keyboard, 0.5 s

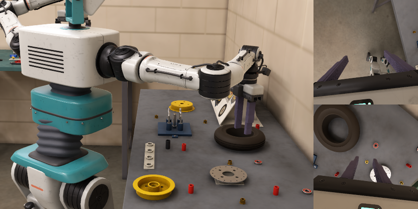R 313 510 1370, 0 100 1, 39 1 -92, 50. L -370 333 1891, 0 100 0, 96 0 -27, 128. Base. Camera 1486, 1 30 95, 100 -2 0

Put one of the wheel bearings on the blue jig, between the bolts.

R> d82 f3 s111 e4
